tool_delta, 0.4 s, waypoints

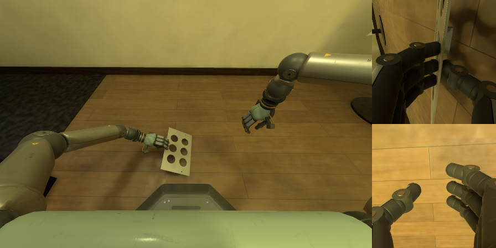R 329 493 369, 1 100 0, -100 1 -2, 31, tips 0 -25 145, 23 23 147, 0 23 147, -23 23 147. L -125 717 389, 87 48 -7, -48 88 4, 0, tips 0 14 142, 23 0 144, 0 0 144, -23 0 144. Base. Head 0 52. Camera 811, 0 79 62, 100 0 0

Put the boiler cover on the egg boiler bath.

R500500500500500500501t500500500i500500500m500501500r500500500 L501413525449500500500t500475486i500513494m500512494r500513494 B500500500 E500500
